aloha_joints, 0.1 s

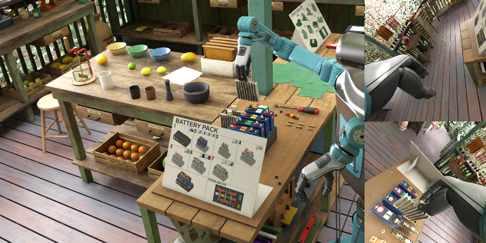R joints 110 62 -60 91 105 -102 -13, 460 -334 1209, -8 -12 -99, 63 76 -14, 4, tips 15 35 124, 21 54 126, 4 54 125. L joints 6 106 29 106 99 -76 24, 449 432 1196, 0 0 -100, -100 -1 0, 43, tips 15 -18 125, 21 -76 126, 5 -76 126. Torso joints 290. Base. Camera 826 1328 2036, -4 -86 -51, -99 12 -12
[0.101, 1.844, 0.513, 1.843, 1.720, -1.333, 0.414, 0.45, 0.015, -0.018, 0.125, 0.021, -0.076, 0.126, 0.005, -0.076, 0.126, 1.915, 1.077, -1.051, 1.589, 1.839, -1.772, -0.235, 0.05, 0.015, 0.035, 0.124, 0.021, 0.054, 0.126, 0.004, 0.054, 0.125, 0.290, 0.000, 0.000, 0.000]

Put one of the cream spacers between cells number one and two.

[0.100, 1.846, 0.514, 1.841, 1.721, -1.332, 0.414, 0.45, 0.015, -0.018, 0.125, 0.021, -0.076, 0.126, 0.005, -0.076, 0.126, 1.873, 1.135, -1.069, 1.766, 1.865, -1.732, -0.131, 0.00, 0.017, 0.055, 0.117, 0.020, 0.039, 0.120, 0.004, 0.047, 0.122, 0.289, 0.000, 0.000, 0.000]
